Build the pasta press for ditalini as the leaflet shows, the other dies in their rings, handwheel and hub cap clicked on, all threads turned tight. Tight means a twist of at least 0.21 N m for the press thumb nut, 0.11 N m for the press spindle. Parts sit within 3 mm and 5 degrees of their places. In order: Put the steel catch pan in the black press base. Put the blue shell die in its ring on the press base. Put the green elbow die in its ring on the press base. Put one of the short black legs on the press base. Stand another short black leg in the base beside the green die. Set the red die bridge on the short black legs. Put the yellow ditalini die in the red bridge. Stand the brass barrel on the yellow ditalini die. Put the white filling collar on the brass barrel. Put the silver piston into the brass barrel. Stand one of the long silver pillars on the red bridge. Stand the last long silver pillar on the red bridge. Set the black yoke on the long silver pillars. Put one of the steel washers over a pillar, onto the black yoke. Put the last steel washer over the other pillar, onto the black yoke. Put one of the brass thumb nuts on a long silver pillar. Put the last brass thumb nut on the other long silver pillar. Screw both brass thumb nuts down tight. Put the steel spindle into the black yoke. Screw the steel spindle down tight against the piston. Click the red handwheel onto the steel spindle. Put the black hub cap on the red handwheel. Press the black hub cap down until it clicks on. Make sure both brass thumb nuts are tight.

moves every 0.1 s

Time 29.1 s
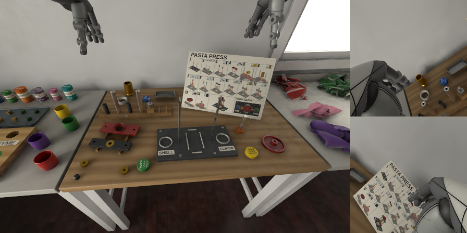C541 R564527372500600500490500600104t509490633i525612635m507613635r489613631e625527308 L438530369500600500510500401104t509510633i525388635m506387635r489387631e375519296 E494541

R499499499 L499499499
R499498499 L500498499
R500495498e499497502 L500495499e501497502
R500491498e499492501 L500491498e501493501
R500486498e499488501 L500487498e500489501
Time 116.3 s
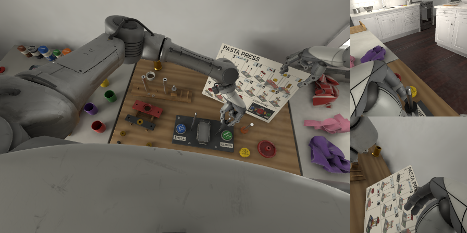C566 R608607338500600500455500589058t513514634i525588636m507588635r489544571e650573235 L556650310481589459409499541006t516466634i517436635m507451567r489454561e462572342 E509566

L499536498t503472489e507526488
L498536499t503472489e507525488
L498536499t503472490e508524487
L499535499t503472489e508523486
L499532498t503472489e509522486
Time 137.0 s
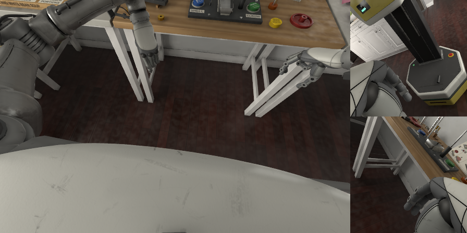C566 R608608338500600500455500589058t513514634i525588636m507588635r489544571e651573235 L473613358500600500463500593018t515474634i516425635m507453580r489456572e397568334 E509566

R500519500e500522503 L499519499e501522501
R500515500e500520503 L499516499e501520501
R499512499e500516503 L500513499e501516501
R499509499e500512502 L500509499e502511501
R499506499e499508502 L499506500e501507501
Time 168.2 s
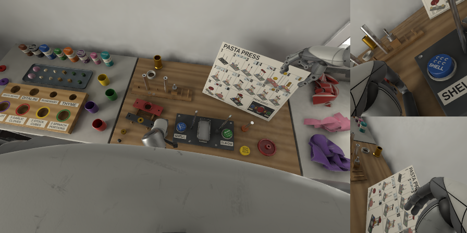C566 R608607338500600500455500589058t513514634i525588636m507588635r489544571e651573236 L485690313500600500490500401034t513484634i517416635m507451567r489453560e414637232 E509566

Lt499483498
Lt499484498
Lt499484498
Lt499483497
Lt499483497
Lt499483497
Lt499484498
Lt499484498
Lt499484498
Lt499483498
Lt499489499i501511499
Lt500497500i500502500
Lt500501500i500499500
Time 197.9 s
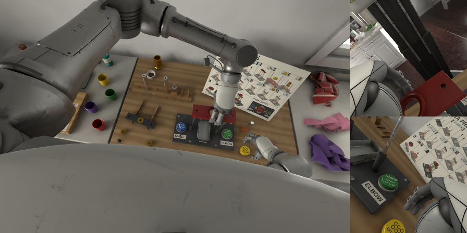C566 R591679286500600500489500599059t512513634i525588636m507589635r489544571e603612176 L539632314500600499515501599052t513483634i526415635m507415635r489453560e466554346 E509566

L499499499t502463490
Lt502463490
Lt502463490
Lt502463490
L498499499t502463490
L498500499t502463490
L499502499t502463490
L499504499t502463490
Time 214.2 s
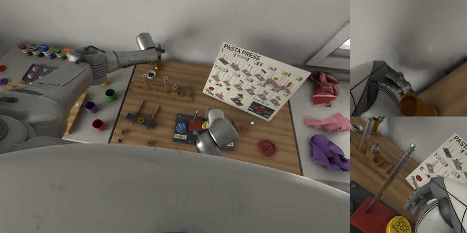C566 R540664314501600500515500599058t513513634i526588636m507588635r489544571e572640213 L472677433500600500484500401042t514478634i526421635m506420635r489456564e429591335 E509566

R501497501 L500494498t502471492r500499497
R503493506500501501500 L500487498t502470492r500499497
R506485513500502501500e501503522 L503477496t502470492e486487505
R510475522500503500500e507503537 L509469489t502470492r500499499e480483505
R517468527e511501544 L517467479t502470491r500498499
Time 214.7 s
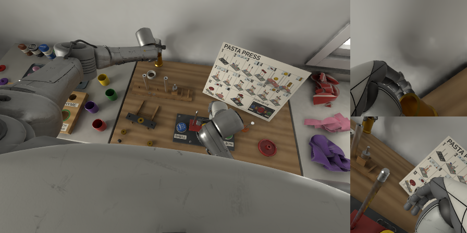C566 R543656321500600500518500598058t513513634i526588636m507588635r489544571e573641222 L474668430500600501485501401042t514478634i526421635m506420636r489454561e423587336 E509566

R524466526500499500500e515499542 L527474467t502470491m501515495
R531467522501495500500e523496536 L534480459t502470491
R537468518501491500500e533492531 L537483456t501471492
R541468516501489500500e539487526 L537483457499501500500t501471492
R542468515501488500500e548481524 L537484457499503500500t501470491
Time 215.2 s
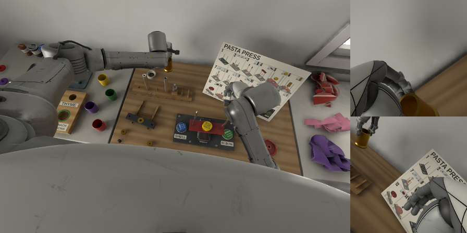C566 R561639333500600500505500600058t513513634i526588636m507588635r489544571e587637239 L491658409500600501484501401042t514478634i526421635m507420635r489453560e415586334 E509566

R542469514500487500500e551477521 L536486456499504500500t501470491
R542469512500487500500e547476517 L535487455499505500500t501470491
R542469508501487500500e542476512 L534488455499507500500t501470491
R542469505501487500500e540475507 L533488454499509500500t501470491
R543469502501486500500e538473505 L532489453499511500500t501471491
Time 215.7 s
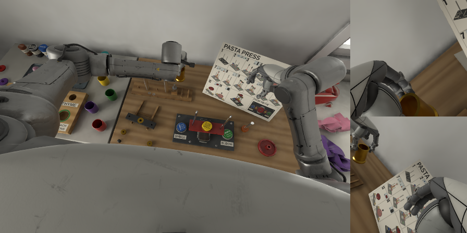C566 R584623338500600501480499598058t513513634i526588636m507588635r489544571e612625246 L509653386500600501472501404042t514478634i526421635m507420635r489453560e417587334 E509566

R544469500500486500500 L531490452500512500500t501470491
R543469499500487500500 L529492451500511500500t501470492
R543470499501488500500 L528492451499510500500t501470492
R537474499501489500500 L526493451499509500500t501470492e515506500
R526481499500492500500 L525493450499507500500t501470492e517507500
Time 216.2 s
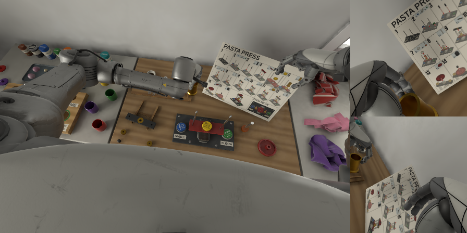C566 R606608338500600502458498591058t513513634i526588636m507588635r489544571e629610246 L524649360500600501454501411042t514479634i526421635m507420635r489453560e422591334 E509566

R514488499500496500500 L523495449499506500500t501470492e520510498
R505494499 L522496448500505500500t501470492e522513497
L520496448500504500500t501470491e524513495
L520496448499504500500t501470491e526514494
L519497448499505500500t501470492e525513493
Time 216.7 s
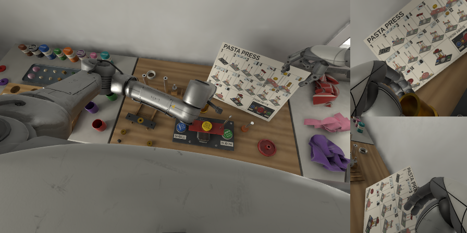C566 R609606339500600501456498590058t513513634i526588636m507588635r489544571e631607246 L536648333500600500447500415042t514479634i526421635m507420635r489453560e434598331 E509566

R499500498 L514499446500507500500t501470492e521513492
L507500452500508500500t501470492e515511493
L502501462499508500500t501470492e508508495
L499500476499506500500t501470492e504504497
L498499489t501470492e501500499
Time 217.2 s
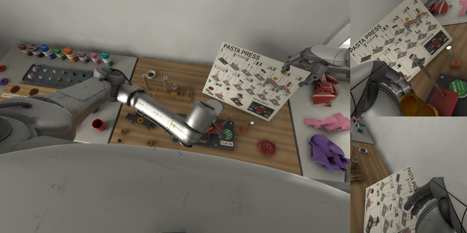C566 R609606339500600501456498590058t513513634i526588636m507588635r489544571e631607246 L539649313500600500437500422042t514479634i526421635m507420635r489453560e441604328 E509566

Lt501470492e501499501
Lt501470492
Lt501470492
Lt501470492
Lt501470492
R497498498 L498498500t501470492
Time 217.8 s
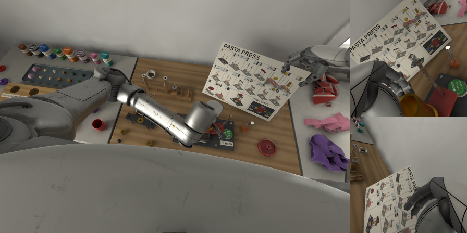C566 R609606339500600501456498590058t513513634i526588636m507588635r489544571e631607246 L539649313500600500437500422042t514479634i526421635m507420635r489453560e441604328 E509566

Lt501470492
Lt501470492
R498498499 Lt501470492
Lt501470492
Lt501470492
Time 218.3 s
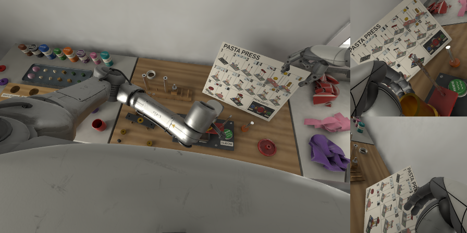C566 R608606338500600501456499590058t513513634i526588636m507588635r489544571e631607246 L539649313500600500437500422042t514479634i526421635m507420635r489453560e441604328 E509566

L499500500t501470492
L499503500t501470492
L499505500t501470492
L500507500t501470492
L500507499t501470492
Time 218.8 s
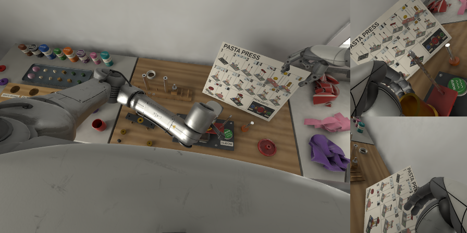C566 R608606338500600501456499590058t513513634i526588636m507588635r489544571e631607246 L539653314500600500437500422042t514479634i526421635m507420635r489453560e440605327 E509566

L499505499t501470492
Lt501470492
L498499499t501470492
Lt501470492
Lt501470492
L499501499499500500500t501473493i498513497m499513496
L499500499t500487498i499506499m500506499
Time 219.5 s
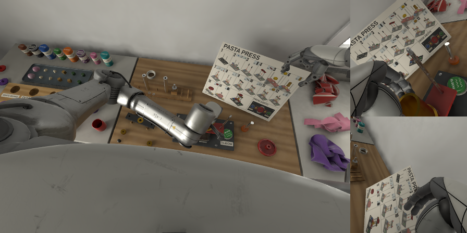C566 R608606338500600501456499590058t513513634i526588636m507588635r489544571e631607246 L539654314500600499437500422042t514479634i526421635m507420635r489453560e440606326 E509566

Lt500501500i500499500m501500500
Lm500499500
Li500499500m500499500
Lt500500499i500499500m500499500
Lt500501500i500498500m500498500
L499499499t499505500i500494500m500494500r500501502
Lt499508500i500492500m500492500r500502505
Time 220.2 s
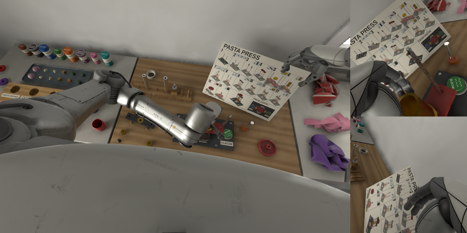C566 R608606338500600501456499590058t513513634i526588636m507588635r489544571e631607246 L539654314500600499437499422053t513484634i526415635m507414636r489454561e440606326 E509566

Lt499505500i499494500m500495500r500501506
Lr500501506
L499492499r500501505
L498483500r500502504e503491507
L497477511501499500500t500503500i500497500m500497500r500501503e500485512
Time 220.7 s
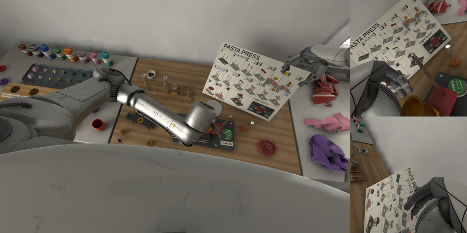C566 R608606338500600501456498590058t513513634i526588636m507588635r489544571e631607246 L539649315500600499437499422061t512488634i525411635m507411636r489456570e440604328 E509566

L496474526t499505500i500495500m500495500r500501502e495479515
L493475537500498500500t499504500e488477516
L490478544500497500500e484476515
L484484547500495500500e478479512
L477490545500494500500e473482507
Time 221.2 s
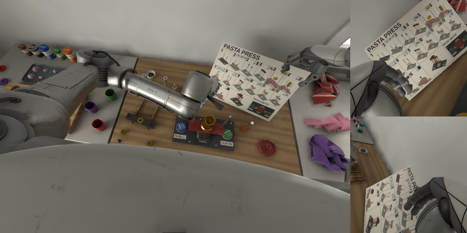C566 R608606338500600501456499590058t513513634i526588636m507588635r489544571e631607246 L534639336500600499442499419069t512492634i525406635m507406636r489457571e433593335 E509566

L469496542501494500500e467486503
L464501541501494500500e464489499
L462506538500495500500e463491496
L461508537501496499500e464491494
L460511536501497499500e465491493
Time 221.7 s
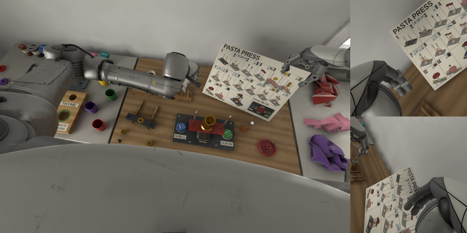C566 R608606338500600502456498590058t513513634i526588636m507588635r489544571e632607246 L515641358500600500449500414069t512492634i525406635m507406636r489457571e415587334 E509566

L459513536500498500500e467491492
R499499499 L459513535500498500500e470491491
L459513535501498500500e473491491
L460515534e477493492
L460517534500498500500e481495492
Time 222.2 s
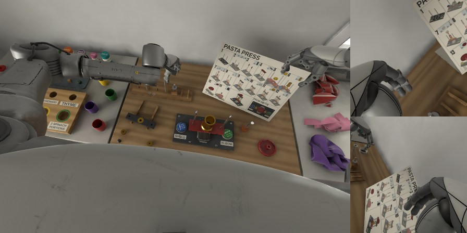C566 R609606338500600501456498590058t513513634i526588636m507588635r489544571e632607246 L494649377500600499452499412069t512492634i525406635m507406636r489457571e399582330 E509566

L462519534e486497493
L463520534501498500500e490499494
L465523533501498500500e495503496
L466526533501497500500e499505497
L467528532501497500500
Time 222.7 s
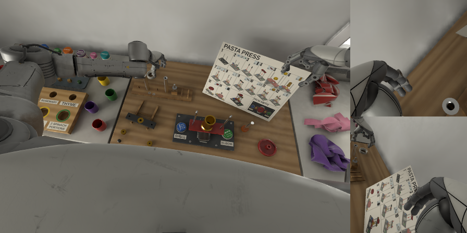C566 R609606338500600501456499590058t513513634i526588636m507588635r489544571e632607246 L476662396500600499455499410070t512492634i525406635m507406636r489457571e394581327 E509566

L469530531501497500500
L470531530
L472530529501498500500
L478523523501498500500
L486515515501498500500
